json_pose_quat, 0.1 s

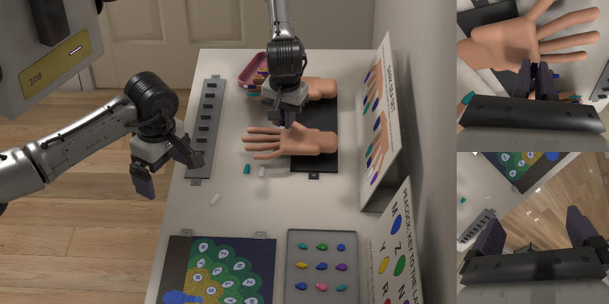R 505 -141 275, 0 0 -100, 0 -100 0, 94. L 496 284 97, 0 1 -100, -99 -14 0, 12. Base. Camera 1234 -853 1232, -46 58 -67, 81 58 -6
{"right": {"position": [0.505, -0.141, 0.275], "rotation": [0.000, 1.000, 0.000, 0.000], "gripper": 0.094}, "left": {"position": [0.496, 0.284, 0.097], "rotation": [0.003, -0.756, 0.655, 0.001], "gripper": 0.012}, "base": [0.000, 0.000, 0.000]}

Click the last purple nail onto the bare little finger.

{"left": {"position": [0.492, 0.266, 0.097], "rotation": [0.003, -0.631, 0.776, 0.001], "gripper": 0.000}}
